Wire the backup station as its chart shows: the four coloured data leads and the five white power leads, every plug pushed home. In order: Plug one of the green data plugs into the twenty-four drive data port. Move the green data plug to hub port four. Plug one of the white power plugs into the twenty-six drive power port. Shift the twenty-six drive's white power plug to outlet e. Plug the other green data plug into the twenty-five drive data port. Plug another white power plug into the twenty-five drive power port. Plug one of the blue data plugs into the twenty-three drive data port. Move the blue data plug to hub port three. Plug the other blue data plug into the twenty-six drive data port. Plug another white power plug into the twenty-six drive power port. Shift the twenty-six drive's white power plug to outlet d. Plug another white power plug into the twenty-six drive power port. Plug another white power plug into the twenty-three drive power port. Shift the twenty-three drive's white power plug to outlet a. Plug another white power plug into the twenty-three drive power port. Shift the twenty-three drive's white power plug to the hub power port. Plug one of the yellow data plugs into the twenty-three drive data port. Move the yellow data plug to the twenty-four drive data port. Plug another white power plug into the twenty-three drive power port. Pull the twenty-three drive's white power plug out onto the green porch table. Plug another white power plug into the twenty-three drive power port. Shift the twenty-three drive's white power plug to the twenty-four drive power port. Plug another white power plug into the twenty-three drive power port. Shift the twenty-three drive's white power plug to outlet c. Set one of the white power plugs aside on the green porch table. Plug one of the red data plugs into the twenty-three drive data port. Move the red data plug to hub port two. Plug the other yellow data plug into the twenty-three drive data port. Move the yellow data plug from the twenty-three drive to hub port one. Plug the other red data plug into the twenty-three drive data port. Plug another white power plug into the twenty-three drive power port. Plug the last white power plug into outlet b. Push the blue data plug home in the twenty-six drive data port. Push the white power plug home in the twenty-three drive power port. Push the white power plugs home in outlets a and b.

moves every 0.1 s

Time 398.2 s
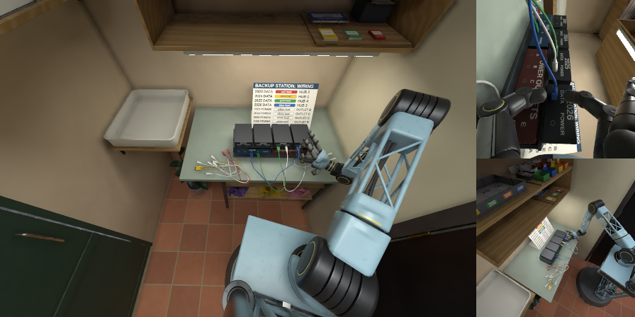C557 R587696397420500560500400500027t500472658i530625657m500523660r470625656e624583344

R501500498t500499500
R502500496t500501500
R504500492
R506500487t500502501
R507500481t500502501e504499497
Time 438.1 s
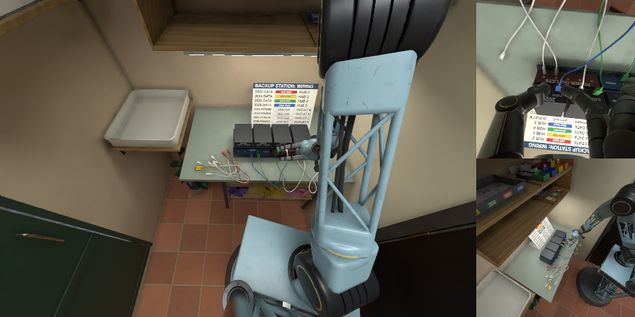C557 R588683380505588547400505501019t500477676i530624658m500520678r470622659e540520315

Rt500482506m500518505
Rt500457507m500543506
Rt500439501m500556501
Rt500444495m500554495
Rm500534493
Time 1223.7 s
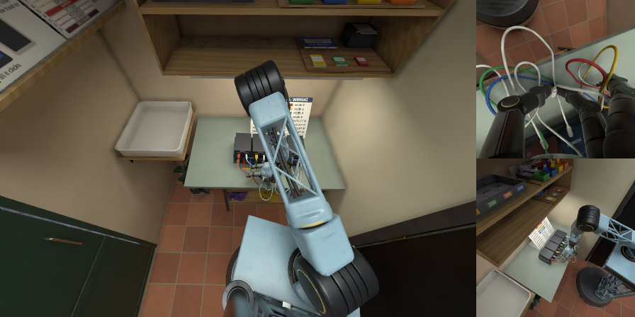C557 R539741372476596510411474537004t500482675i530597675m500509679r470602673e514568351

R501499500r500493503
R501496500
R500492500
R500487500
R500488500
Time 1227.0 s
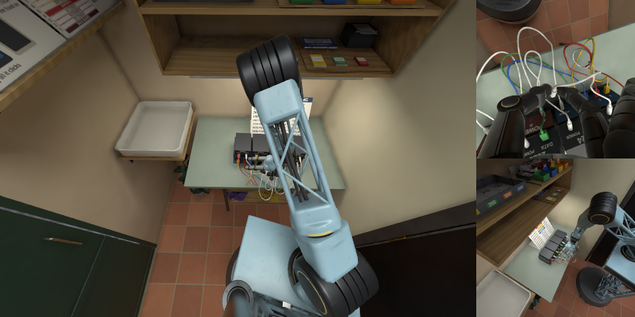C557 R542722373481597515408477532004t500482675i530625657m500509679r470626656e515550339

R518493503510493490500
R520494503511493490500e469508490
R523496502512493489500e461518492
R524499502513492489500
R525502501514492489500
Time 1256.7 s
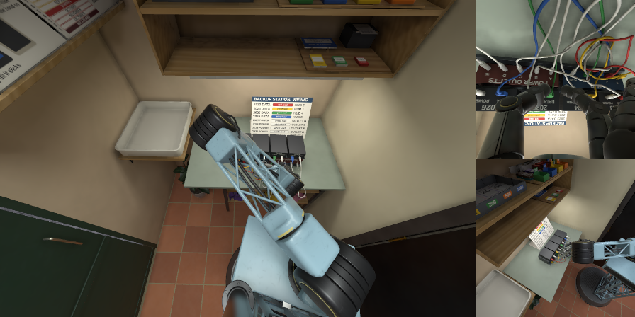C557 R555723384492564576400497492020t500478676i530624657m500520678r470622659e480597342

R501519509
R500515506
R500508504
hold
hold
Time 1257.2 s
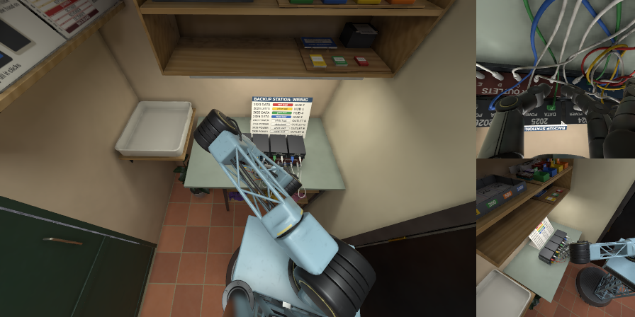C557 R556729387492564576400497492020t500478676i530624657m500520678r470622659e481603345

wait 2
R501501501
R501502502
R501504504
R501504504
R501504504
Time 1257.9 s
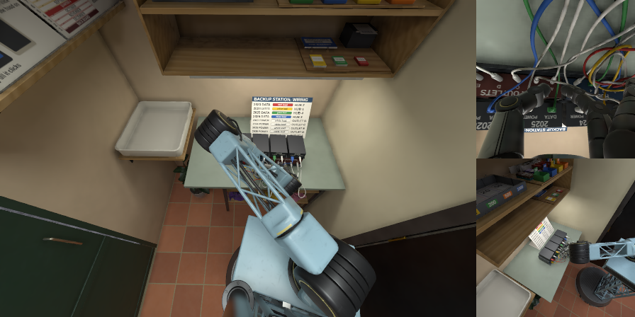C557 R556730389492564576400497492020t500478676i530624657m500520678r470622659e481604345

R501504504500500499500
R501504505
R501504504
R501504504
R501505503
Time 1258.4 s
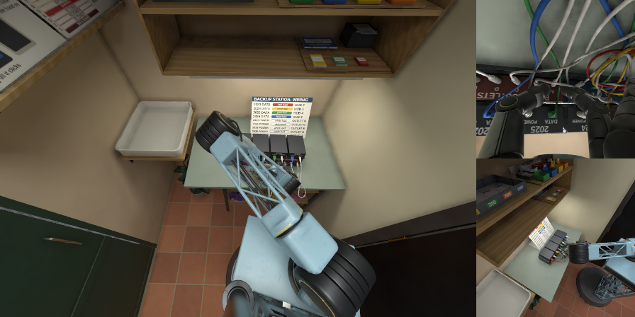C557 R556732391492564576400498492020t500478676i530624657m500520678r470622659e482606346

R500505503r500504496
R500505503
R500505504500500500500r500505495
R501505504r500506494
R501505504r500504495
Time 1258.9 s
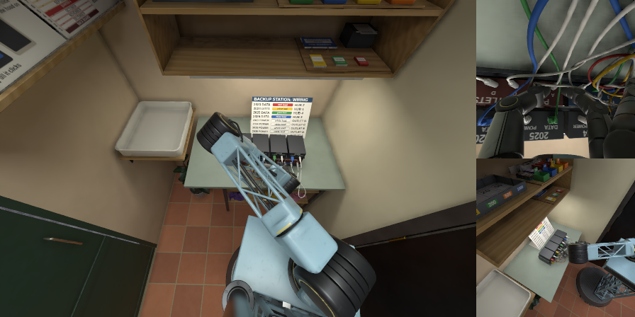C557 R557735393492564576400498491020t500478676i530624657m500520678r470624658e483608347

R500505505
R500505505
R500504506m500499499r500502496
R500504506r500502496
Rt500499500r500502496
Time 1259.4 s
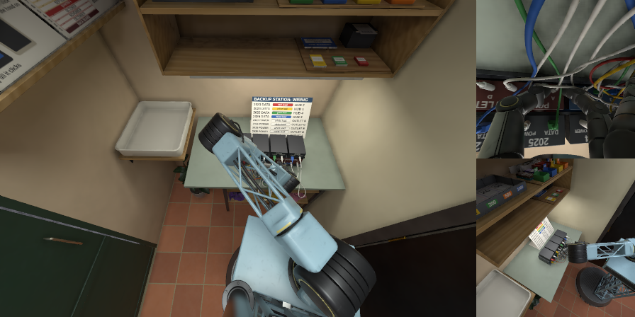C557 R556737395491564576400497490017t500479676i530625657m500519678r470625657e484609348

R500500500500500500500t500498500r500502495
Rr500503495
Rt500498500r500504493
R500500501m500501501r500506492
Rr500506491
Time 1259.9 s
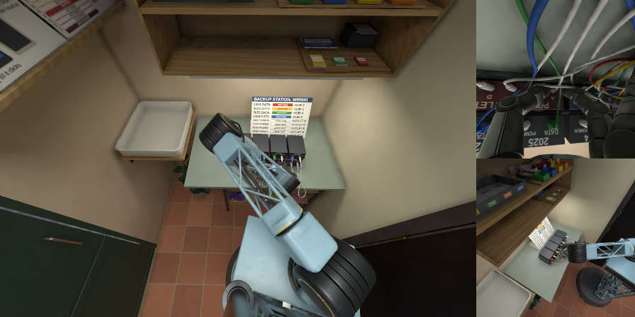C557 R557736394490564577401497490018t500478675i530625657m500519677r470626656e484610348

Rr500507490
Rt500498501r500507490
Rt500497501r500507490
Rr500506491
Rr500505491
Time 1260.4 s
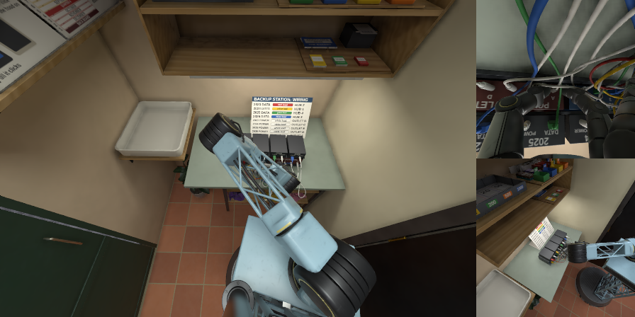C557 R556736394490564576401497490019t500478675i530625657m500520678r470630651e484610348

Rr500505492
Rt500497501r500504492
R499500500499502499500r500504493
R498500500r500504493
Rt500497501r500504493
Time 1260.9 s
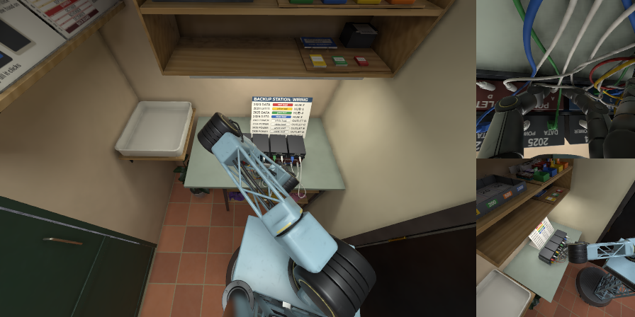C557 R556736394492564576400498492020t500477676i530625657m500520678r470632650e483608347

Rm500501500r500503493
R500500500500501500500r500503494
Rt500499501r500503494
Rt500501500m500499500r500502496
Rt500513499m500493500r500490508
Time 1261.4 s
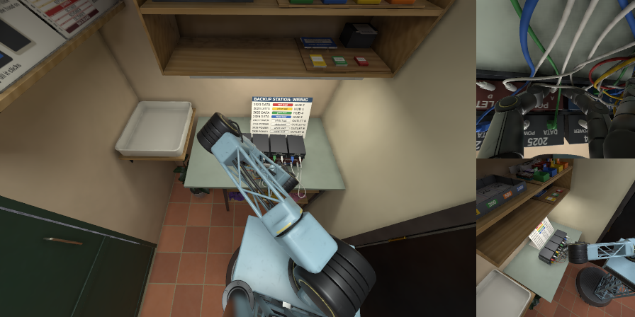C557 R556736394493564576400498492020t500477676i530625657m500519678r470631650e483608347

Rt500517499r500490508
Rt500513499r500492506
Rt500506499r500497501
Rt500503498m500496499r500499499
Rt500502497m500494499r500499499
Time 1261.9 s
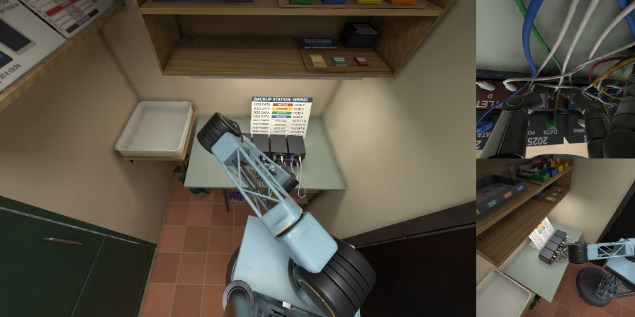C557 R556736394492564576400498492006t500486677i530625657m500515679r470622660e483608347

Rt500501496m500491498r500500499
Rt500500496m500490497r500500499
Rt500500497m500490497r500500498
Rt500500499m500491496
hold
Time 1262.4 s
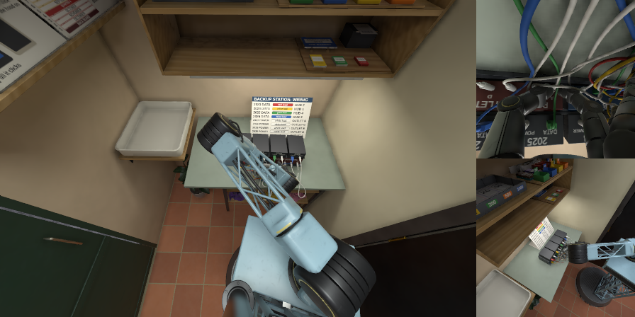C557 R556736394492564576400498492003t500484674i530625657m500510678r470622659e483608347

hold
hold
R501502502
R502504502500500499500
hold
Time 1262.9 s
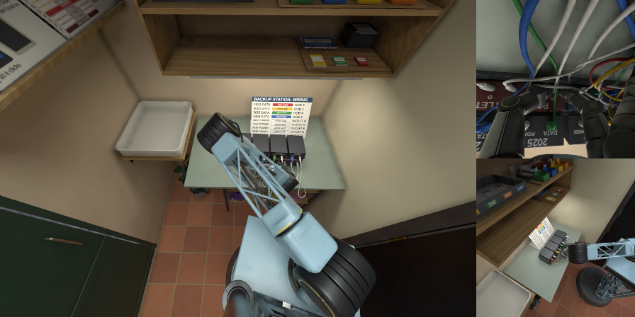C557 R556737394492564576400498492003t500483674i530625657m500509677r470621659e483609347

Rt500504503m500507502r500499501
Rt500507504m500510503
R500502502t500510503m500512503
Rt500509502m500509502
Rt500506500m500499500r500498501
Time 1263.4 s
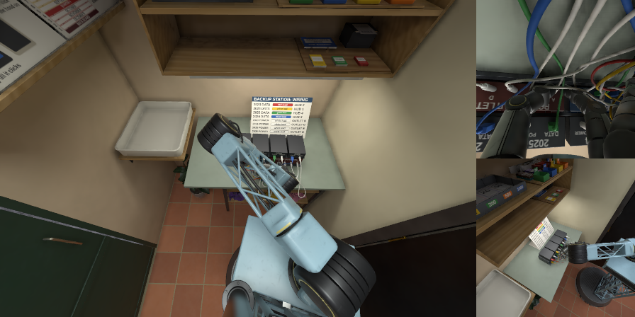C557 R557737394493564576400498492007t500490678i530625657m500519680r470622658e483609347

Rt500503498m500490498
Rt500501495m500489497
Rt500494496m500486496
Rt500492496m500483493
Rt500495494m500483492
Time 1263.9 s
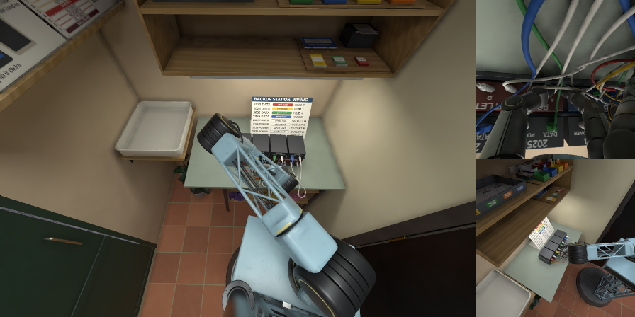C557 R556737394492564576400498492004t500485675i530625657m500512678r470619659e483609347

Rt500501494m500483492
Rt500510496m500484493
Rt500511497m500487494
Rm500489496
hold
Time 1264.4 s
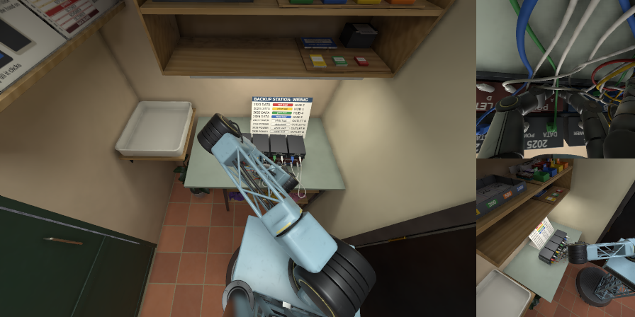C557 R556737394492564576400498492001t500483673i530625657m500507676r470619660e483609347

Rm500502501r500499500
hold
hold
hold
Rm500495499
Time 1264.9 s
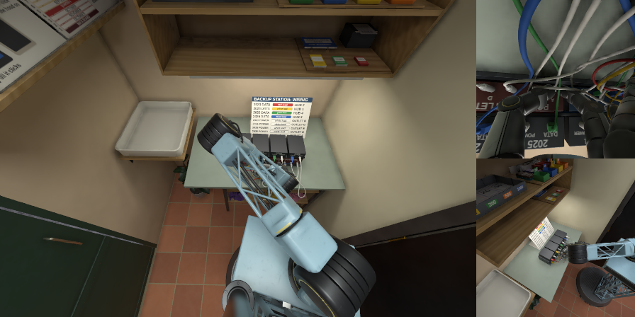C557 R556737394492564576400498492001t500488671i530625657m500511678r470618661e483609347

R501501503m500492497
R501501505
R501501506m500497499r500499501
R501501507m500495498
R501501508m500492497
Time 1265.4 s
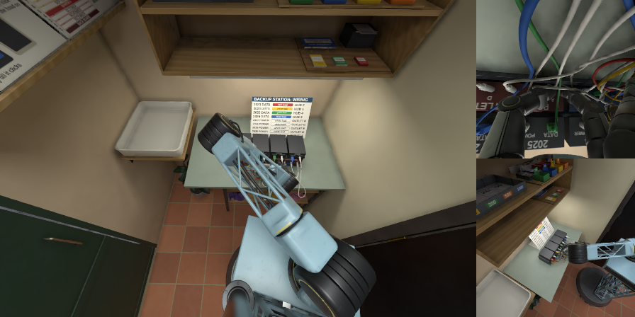C557 R556737395492565576400498491000t500489671i530625657m500512678r470618660e483609348

Rm500489496
Rm500486495
R500502505m500486495
Rm500485495
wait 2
R501501504500502501500
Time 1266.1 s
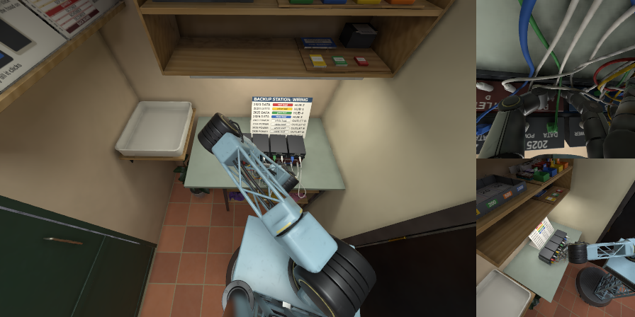C557 R556737396492564576400498491000t500489671i530625657m500510678r470619660e483609348

R500501502500502500500
R500499500500502494500
R499498498500501488500
R499499498499501489500
Rm500500499
